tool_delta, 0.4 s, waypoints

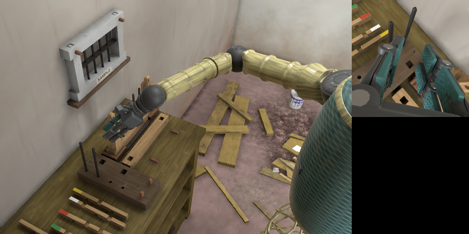R -206 965 910, -69 71 -12, -16 0 99, 30. Base. Camera 1214, 3 69 72, 100 -4 0

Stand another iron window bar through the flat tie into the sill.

R516459530506501494501 B500500500
